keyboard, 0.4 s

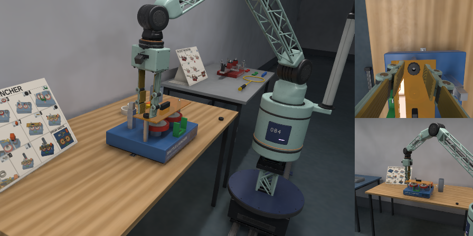R -82 371 1032, 0 100 0, -81 0 58, 45. Base. Camera 570, 3 36 93, 100 -9 0

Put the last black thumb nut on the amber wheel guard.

> r38
